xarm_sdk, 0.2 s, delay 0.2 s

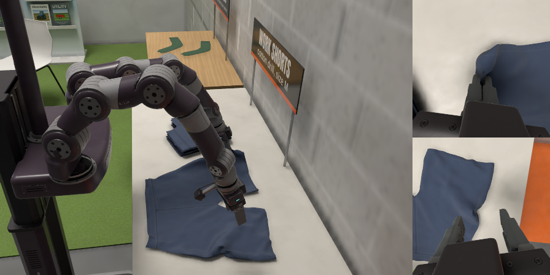R 533 -263 1022, 27 8 -96, 27 -96 0, 61. L 630 274 875, 39 -9 -92, -20 -98 1, 6. Base. Camera 289 -1103 1857, 14 83 -54, 99 -16 2
right.set_servo_cartesian([532.7, -262.8, 1021.6, -179.8, -16.1, 15.8])
right.set_gripper_position(550)
left.set_servo_cartesian([630.4, 273.6, 875.1, 179.6, -23.6, -11.6])
left.set_gripper_position(57)
base.move(0.0, 0.0, 0.0)

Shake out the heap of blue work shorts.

right.set_servo_cartesian([532.6, -262.9, 1021.5, -179.7, -16.1, 15.8])
left.set_servo_cartesian([633.8, 273.6, 873.9, 185.8, -27.7, -7.9])
left.set_gripper_position(53)
base.move(0.1, 0.0, 0.0)
